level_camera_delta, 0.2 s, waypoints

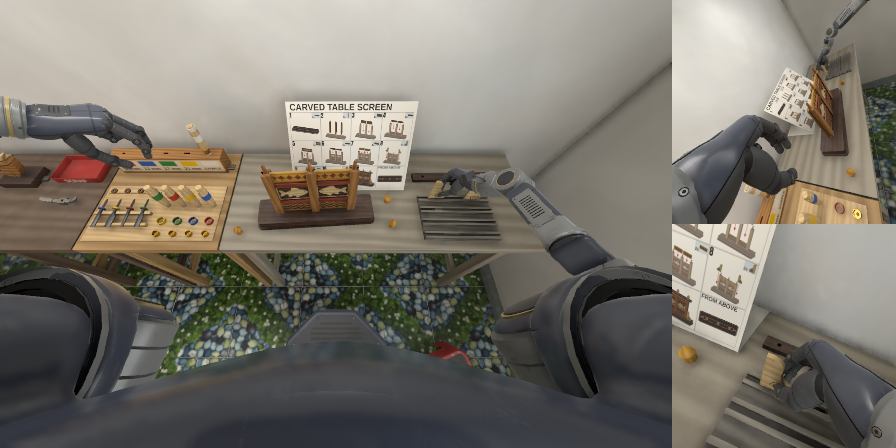R 371 649 472, -34 94 1, 1 0 100, 3, tips 15 38 124, 24 56 125, 6 56 125, -10 40 61, -21 39 55. L -422 351 344, 17 98 12, -81 21 -55, 30, tips 15 -25 124, 24 -69 125, 6 -70 126, -10 -40 66, -22 -39 60. Base. Head 0 62. Camera 708, 0 88 47, 100 0 0

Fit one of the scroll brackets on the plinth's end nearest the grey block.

R467485493500499500497t502515494i498492497m499493496r500500499l500501499 L500500500500500500501t500500500i500499500m500500500r500500500l500500500 B500500500
